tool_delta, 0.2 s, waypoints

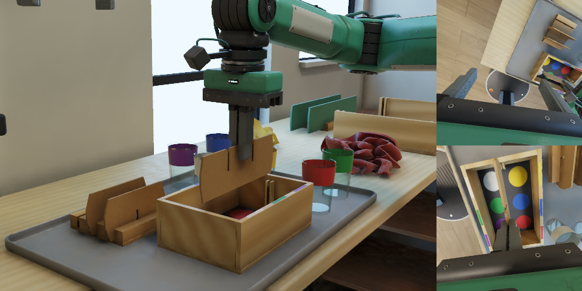R 36 188 747, 0 100 0, -81 0 58, 2. L -151 -25 542, 0 100 0, 38 0 92, 110. Base. Camera 331, 0 23 97, 100 -1 0

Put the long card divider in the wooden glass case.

R498501507500500502498 L500500500500500500500 B500500500
